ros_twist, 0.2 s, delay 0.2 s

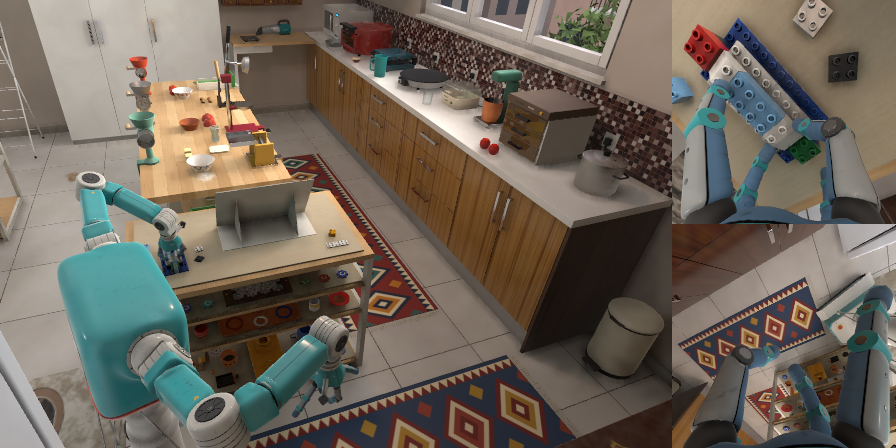R 362 -515 227, 0 0 -100, -7 100 0, 18, tips 0 -16 123, 95 0 110, 0 16 123, -96 0 108. L 283 439 64, 5 24 -97, 98 -19 1, 31, tips 0 21 122, 75 0 122, 0 -23 123, -76 0 122. Base. Camera -49 -1062 1202, 50 66 -56, 81 -58 4

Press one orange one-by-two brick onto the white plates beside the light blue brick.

right_twist: {linear: {x: 0.000, y: 0.000, z: 0.000}, angular: {x: 0.00, y: 0.00, z: 0.00}}
right_gripper: {position: 0.019}
right_thumb: {thumb_x: 0.000, thumb_y: 0.000, thumb_z: 0.000}
right_index: {index_x: 0.000, index_y: 0.000, index_z: 0.000}
right_middle: {middle_x: 0.000, middle_y: 0.000, middle_z: 0.000}
right_ring: {ring_x: 0.000, ring_y: 0.000, ring_z: 0.000}
left_twist: {linear: {x: 0.005, y: 0.041, z: 0.103}, angular: {x: 0.00, y: 0.01, z: 0.43}}
left_gripper: {position: 0.039}
left_thumb: {thumb_x: 0.000, thumb_y: 0.024, thumb_z: 0.001}
left_index: {index_x: 0.054, index_y: 0.000, index_z: -0.026}
left_middle: {middle_x: 0.000, middle_y: -0.018, middle_z: 0.001}
left_ring: {ring_x: -0.053, ring_y: 0.000, ring_z: -0.030}
cmd_vel: {linear: {x: 0.000, y: 0.000}, angular: {z: 0.00}}
